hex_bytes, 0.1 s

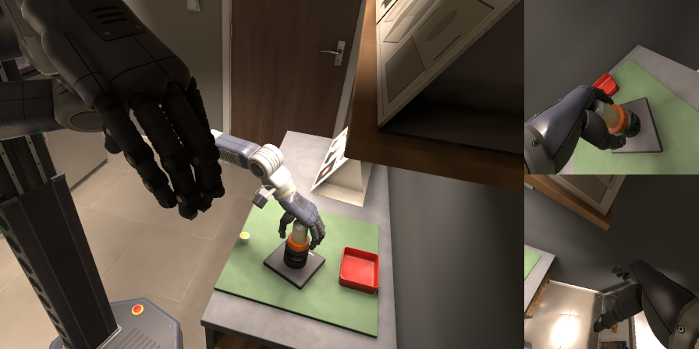R -81 170 244, 0 100 0, 84 0 -54, 96, tips 15 -12 123, 21 106 124, 4 106 125, -13 107 122, -28 104 102. L 136 658 621, 0 100 0, -93 0 37, 67, tips 15 -6 125, 21 -87 125, 4 -87 125, -12 -88 122, -27 -87 109. Base. Camera 1592, 4 59 81, 100 -6 0

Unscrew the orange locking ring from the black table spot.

80080080080080080000080080080080080080080080080080080080080080080080C80280B801819A6F4E4800800800800800800800800800800800800800800800800800800
